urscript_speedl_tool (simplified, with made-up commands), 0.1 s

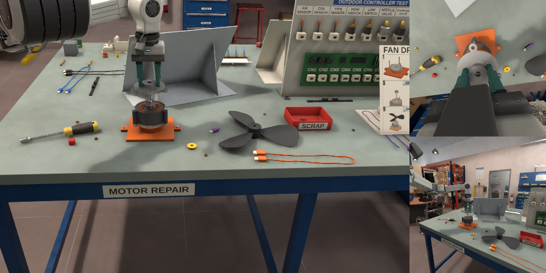R -153 429 1047, 0 100 0, 99 0 10, 42. Base. Camera 1479, 2 51 86, 100 -4 0

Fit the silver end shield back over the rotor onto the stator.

speedl(in_tool([-0.007, 0.006, 0.023, 0.00, 0.00, 0.00]), a=5)
rq_move(169)
set_base([0.000, 0.000, 0.00])
